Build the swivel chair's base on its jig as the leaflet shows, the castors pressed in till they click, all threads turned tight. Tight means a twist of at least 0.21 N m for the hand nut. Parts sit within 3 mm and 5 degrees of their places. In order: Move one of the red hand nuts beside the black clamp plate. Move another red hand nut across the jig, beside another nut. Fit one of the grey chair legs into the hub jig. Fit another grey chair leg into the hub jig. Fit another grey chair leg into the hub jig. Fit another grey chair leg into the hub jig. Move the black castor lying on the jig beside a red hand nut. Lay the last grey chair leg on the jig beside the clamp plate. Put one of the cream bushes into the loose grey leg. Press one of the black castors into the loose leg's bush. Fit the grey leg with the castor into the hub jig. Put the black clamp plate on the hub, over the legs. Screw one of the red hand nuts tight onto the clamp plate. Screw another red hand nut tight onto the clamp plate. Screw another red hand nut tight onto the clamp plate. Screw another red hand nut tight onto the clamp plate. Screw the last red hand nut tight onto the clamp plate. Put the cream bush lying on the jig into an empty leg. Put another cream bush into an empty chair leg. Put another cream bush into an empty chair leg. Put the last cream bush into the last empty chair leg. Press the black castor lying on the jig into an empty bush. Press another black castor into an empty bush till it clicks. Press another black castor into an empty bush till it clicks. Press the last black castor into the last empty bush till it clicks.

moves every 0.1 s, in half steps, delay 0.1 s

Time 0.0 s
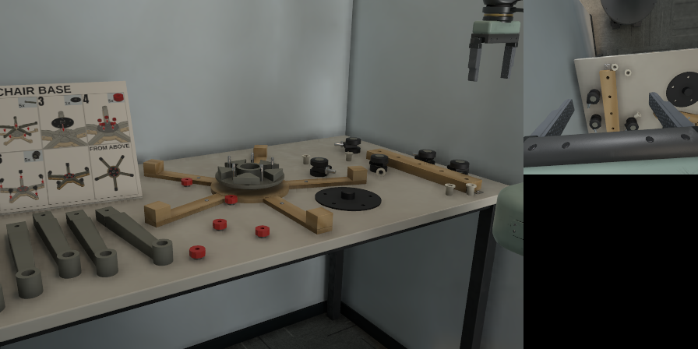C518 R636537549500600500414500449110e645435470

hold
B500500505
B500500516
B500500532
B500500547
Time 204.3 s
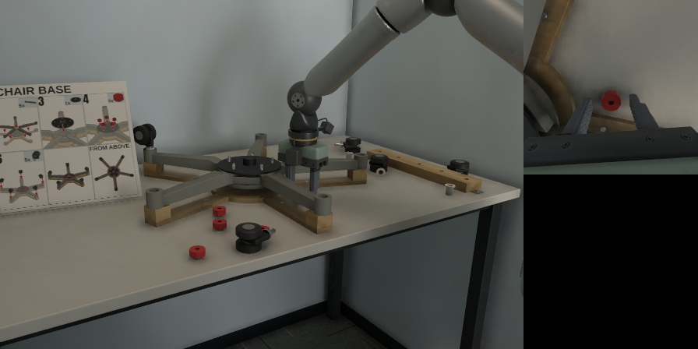C518 R526607530500600500576500436054e587490496

R500514500500500500460
R500506500500500500460
R500502500500500500460
R500500500500500500490
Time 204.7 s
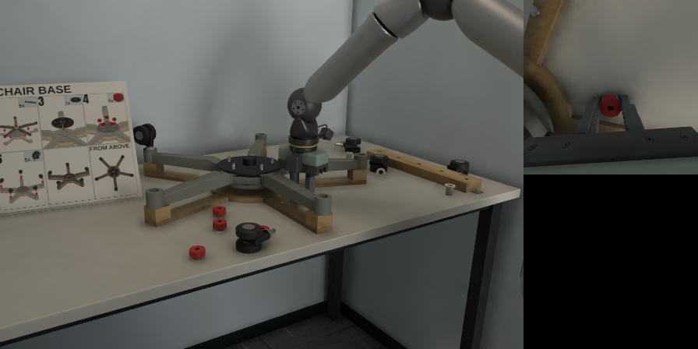C518 R526608530500600500577500436029e586491496

R500500500500500500490
R500500500500500500490
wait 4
R500490500
R499476502
R498450506500494500500
R494428510500484500500
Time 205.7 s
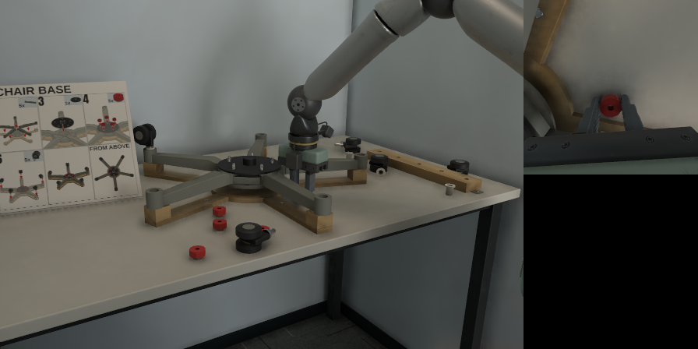C518 R526605530500600500577500436029e588489495

R487412521500472500500
R482408529500460500500
R477426541500444500500
R469450550500432500500
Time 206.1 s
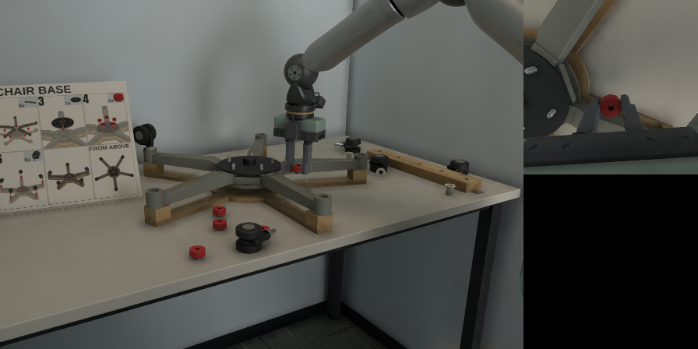C518 R523585535500600501591501458029e593486497

R464476559498422499500
R461494562500416500500
R463504563502416501500
R464506559502420501500
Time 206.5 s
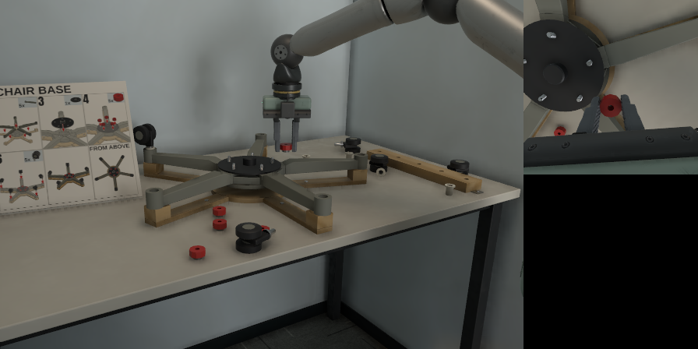C518 R515581548500600500598500518029e589499505

R472514547500434500500
R479524532500454500500
R490524518502476501500
R495520506502490501500
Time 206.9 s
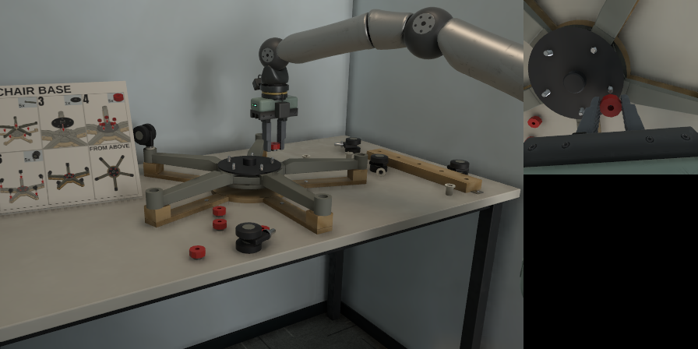C518 R509584558500600500582500558029e584513509

hold
hold
hold
R500500500
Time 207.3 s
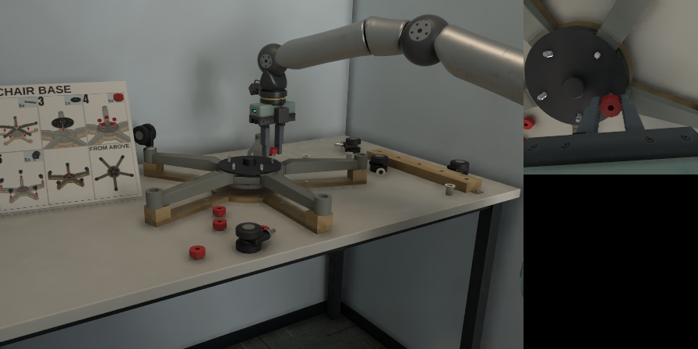C518 R509586558500600501580500560029e584513509

hold
R500502500
R503504500
R503508500
R500510500
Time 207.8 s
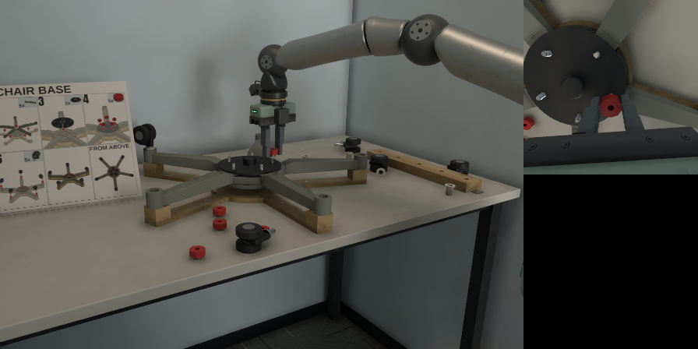C518 R509587558500600500580500560029e584513509

R500512500
R500512500
R500512500
R500512500
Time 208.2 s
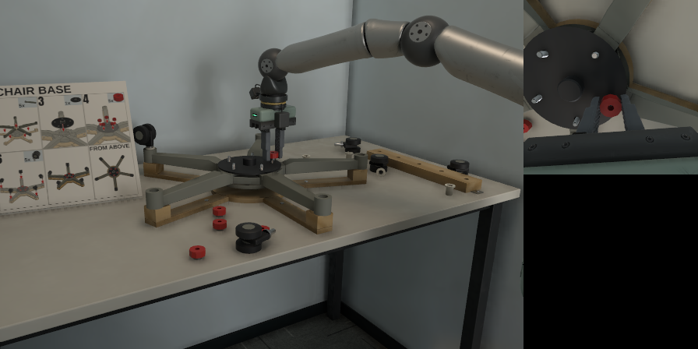C518 R509590558500600501580500560029e584514509

hold
hold
R500504500500544500500
R500504500500588500500
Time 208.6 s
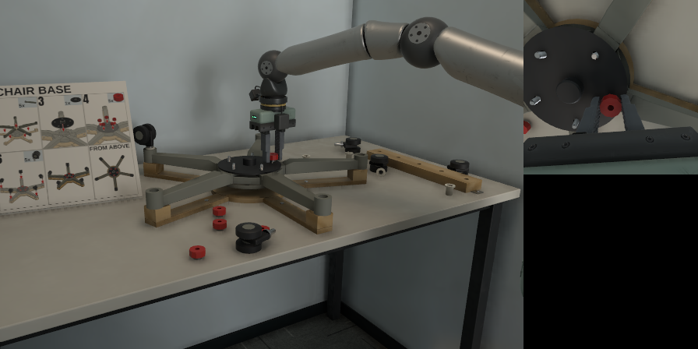C518 R509590558500600500583500556029e584515509

R500504500500602500500
R500504500500604500500
R500504500500606500500
R500504500500606500500
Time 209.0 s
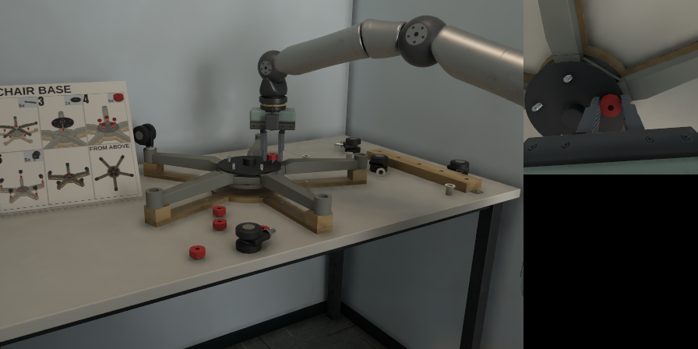C518 R509590558500600501596500472029e582514507

R500504500500604500500
R500504500500604500500
R500504500500604500500
R500504500500604500500
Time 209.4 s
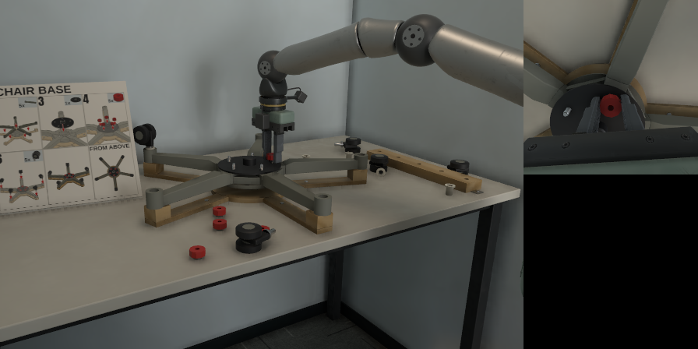C518 R509590558500600500547500412029e580513505

R500504500502606501500
R500504500502606501500
R500502500500604500500
R500502500500604500500
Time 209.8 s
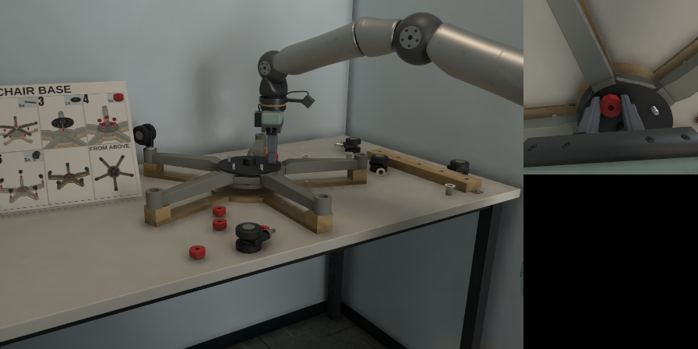C518 R509590558500600500470500405029e578513502

R500502500500604500500
R500502500500604500500
R500502500500604500500
R500502500500604500500
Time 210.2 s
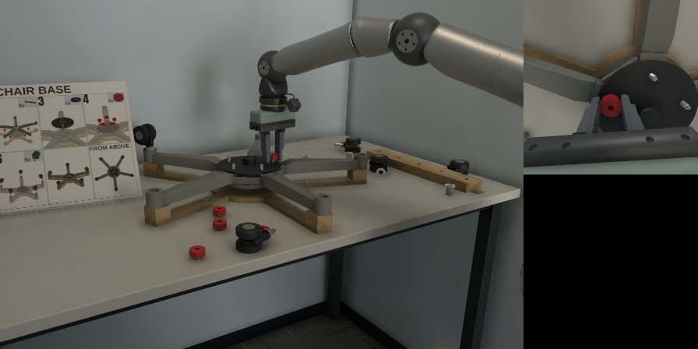C518 R509590558500600500415500447029e576513500

R500502500502602501500
R500502500502602501500
R500502500500604500500
R500502500500604500500
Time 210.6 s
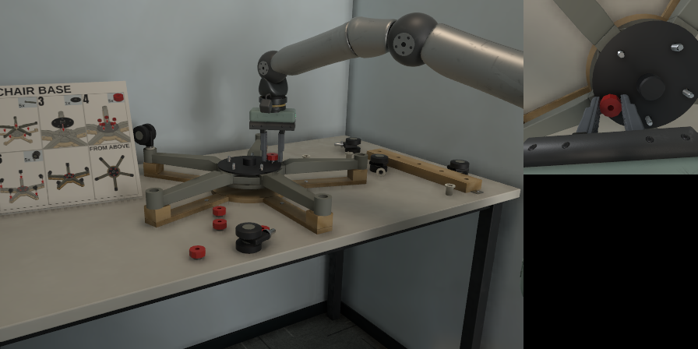C518 R509590558500600501403500523029e574513498

R500502500500604500500
R500502500500604500500
R500502500502602501500
R500502500502602501500
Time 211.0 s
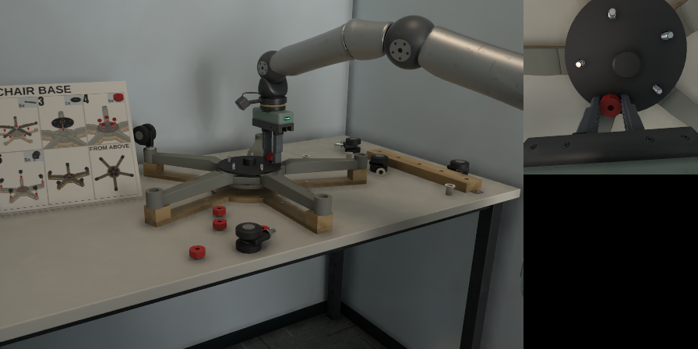C518 R509590558500600500457500591029e572514496

R500502500500602500500
R500502500500604500500
R500502500502604501500
R500502500500596500500
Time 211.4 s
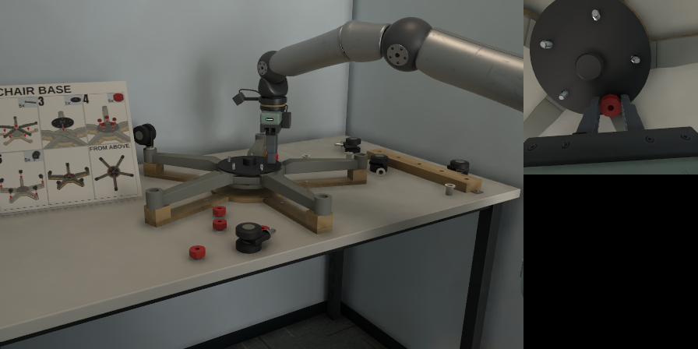C518 R509590558500600500535500594029e570515494

R500502500500558500500
R500502500500520500500
hold
hold
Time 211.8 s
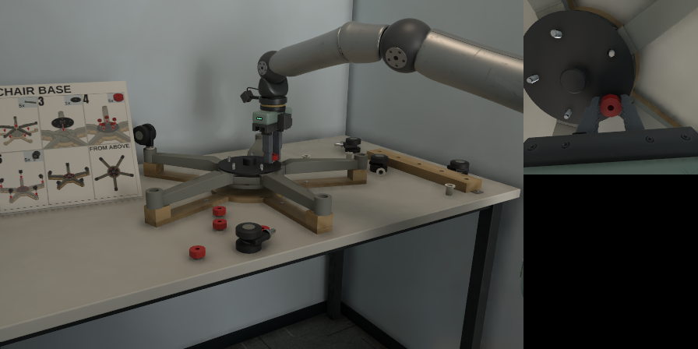C518 R509590558500600500559500581029e570515493

R500502500500498500510
hold
hold
hold
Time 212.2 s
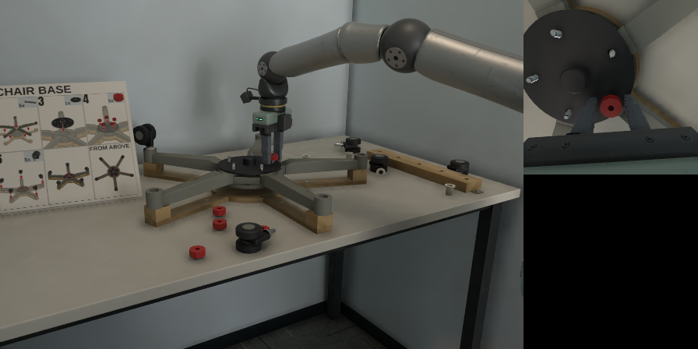C518 R509591558500600500558500581039e570515493

R500498500500492500500
R500498500500456500500
R500500500500416500500
R500500500500398500500
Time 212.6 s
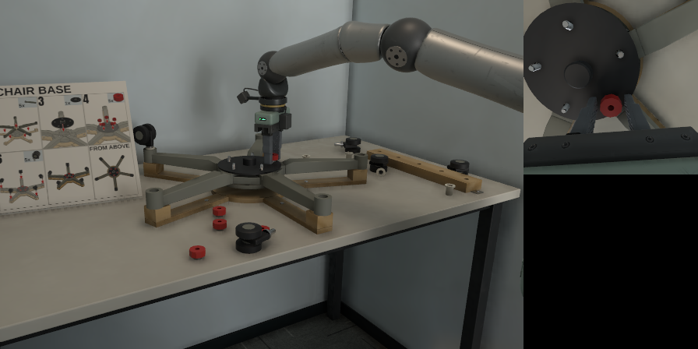C518 R509591558500600500537500593039e570515493

R500500500500396500500
R500500500500396500500
R500500500500396500500
R500498500500396500500
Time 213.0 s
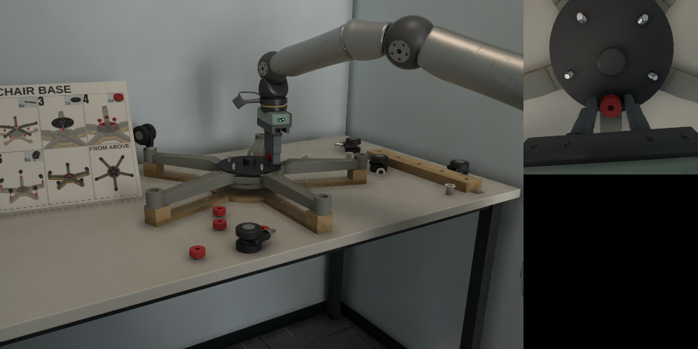C518 R509591558500600500450500587039e572514496

R500500500500394500500
R500500500500394500500
R500500500500396500500
R500500500500396500500
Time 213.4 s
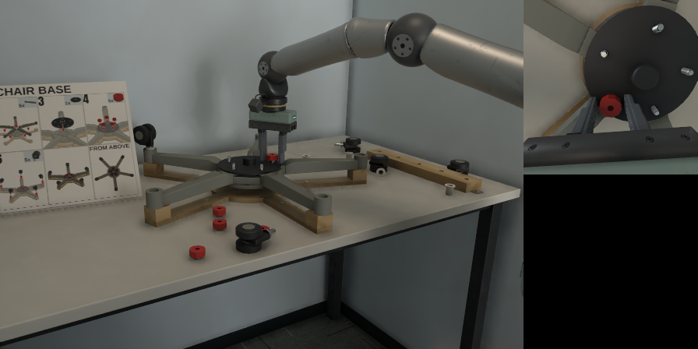C518 R509591558500600501406500533039e574513497

R500502500498396499500
R500500500501396498500
R502500501500396500500
R501498498500396500500
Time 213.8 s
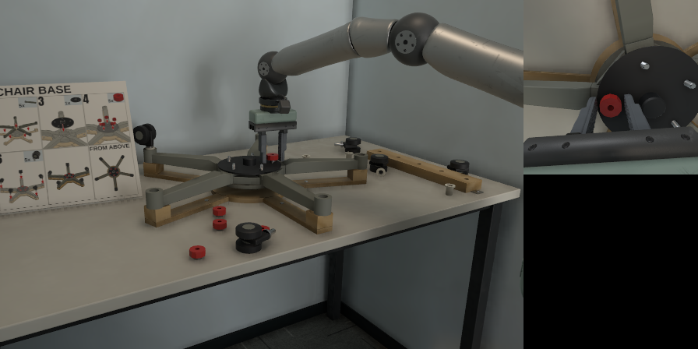C518 R509590558500600500416500446039e576513500

R500502500500396500500
R500500500500396500500
R500500500501394498500
R500500500501394498500
